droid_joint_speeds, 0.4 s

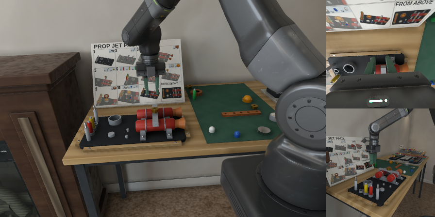R joints -34 50 74 1 56 36, 567 270 903, 0 1 -100, -4 -100 -1, 29. Torso joints 470. Camera -235 312 1229, 89 -9 -45, -13 -99 -4

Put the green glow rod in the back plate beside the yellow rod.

[0.41, 0.01, -0.03, -0.01, 0.02, -0.44, 0.73, 0.000]
